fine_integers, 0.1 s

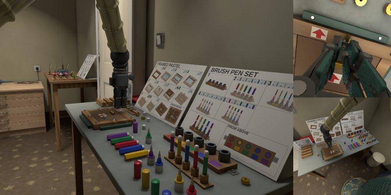R 715 21 870, 0 0 -100, -19 -98 0, 14. Camera 161 -872 1124, 61 76 -21, 78 -62 2
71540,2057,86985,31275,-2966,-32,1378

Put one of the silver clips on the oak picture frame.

71555,2044,85963,31278,-2966,-23,916
